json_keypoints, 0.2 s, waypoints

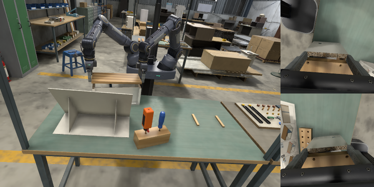R 496 -477 197, 0 1 -100, -99 -17 0, 104. L 434 -122 195, -1 0 -100, 99 17 -1, 104. Base. Camera 1528 -217 682, -87 8 -49, 3 99 11
{"right": {"points": [496.2, -477.8, 317.4, 557.3, -466.1, 197.4, 434.8, -487.4, 197.4]}, "left": {"points": [434.2, -122.4, 315.2, 494.7, -111.6, 194.8, 372.4, -132.9, 195.5]}, "base": [0.0, 0.0, 0.000]}

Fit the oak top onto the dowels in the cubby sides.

{"right": {"points": [497.1, -461.3, 320.9, 556.9, -444.6, 200.9, 434.9, -467.0, 201.1]}, "left": {"points": [434.4, -123.0, 319.9, 496.1, -116.8, 200.0, 374.5, -140.0, 200.1]}, "base": [0.2, 2.1, 0.000]}
